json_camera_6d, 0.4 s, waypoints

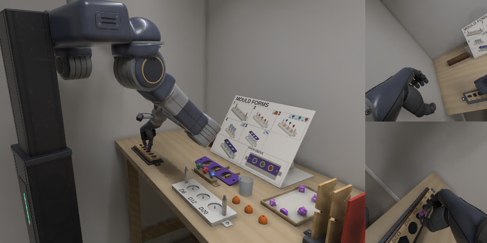R -163 115 1207, 1 97 26, -65 -19 73, 5, tips 15 33 124, 15 62 125, 7 45 63, -10 43 56, -22 42 51. L -293 -313 1253, 3 97 24, -74 18 -64, 54, tips 15 -12 124, 21 -81 126, 4 -82 125, -13 -82 122, -28 -84 109. Base. Camera 469, -1 -97 -26
{"right": {"position": [-0.163, 0.115, 1.207], "rotation": [-0.758, 0.173, -0.629, -0.652, -0.188, 0.734], "gripper": 0.005, "thumb": [0.015, 0.033, 0.124], "index": [0.015, 0.062, 0.125], "middle": [0.007, 0.045, 0.063], "ring": [-0.010, 0.043, 0.056], "little": [-0.022, 0.042, 0.051]}, "left": {"position": [-0.293, -0.313, 1.253], "rotation": [0.667, 0.163, -0.727, -0.744, 0.182, -0.642], "gripper": 0.054, "thumb": [0.015, -0.012, 0.124], "index": [0.021, -0.081, 0.126], "middle": [0.004, -0.082, 0.125], "ring": [-0.013, -0.082, 0.122], "little": [-0.028, -0.084, 0.109]}, "base": [0.000, 0.000, 0.000]}

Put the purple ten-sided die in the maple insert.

{"right": {"position": [-0.162, 0.120, 1.207], "rotation": [-0.758, 0.173, -0.629, -0.652, -0.188, 0.735], "gripper": 0.000, "thumb": [0.016, 0.041, 0.122], "index": [0.017, 0.053, 0.123], "middle": [0.007, 0.044, 0.063], "ring": [-0.010, 0.043, 0.056], "little": [-0.022, 0.042, 0.051]}, "left": {"position": [-0.292, -0.313, 1.252], "rotation": [0.667, 0.165, -0.727, -0.744, 0.182, -0.642], "gripper": 0.055, "thumb": [0.015, -0.012, 0.124], "index": [0.021, -0.081, 0.126], "middle": [0.004, -0.082, 0.125], "ring": [-0.013, -0.082, 0.122], "little": [-0.028, -0.084, 0.109]}, "base": [0.000, 0.000, 0.000]}
